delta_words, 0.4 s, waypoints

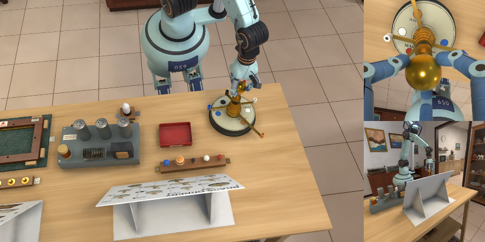R 208 923 712, 0 100 0, -99 0 13, 44, tips 0 -31 146, 27 10 146, -24 18 146. Base. Camera 1128, 0 85 52, 100 0 0

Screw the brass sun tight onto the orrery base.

R left 1 up 2 near 1 cw 1 open 2t500498500i502501500m498502500
